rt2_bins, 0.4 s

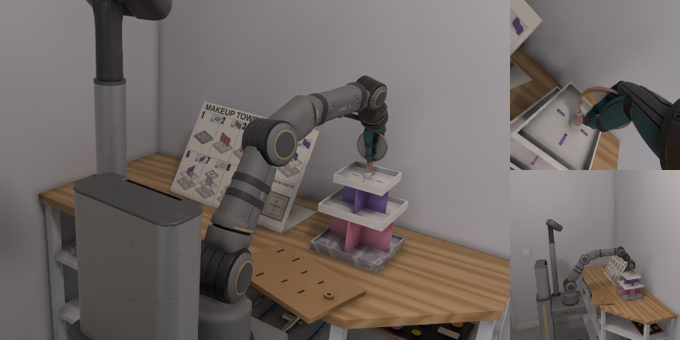R 613 -45 257, 3 1 -100, 100 2 3, 5, tips 12 28 105, 18 45 106, 4 45 106. Base. Camera -726 -580 736, 78 51 -36, 57 -82 6

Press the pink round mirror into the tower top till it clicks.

0 128 128 130 128 128 128 255 128 128 128 128 128 128 128 128 128 128 128 128
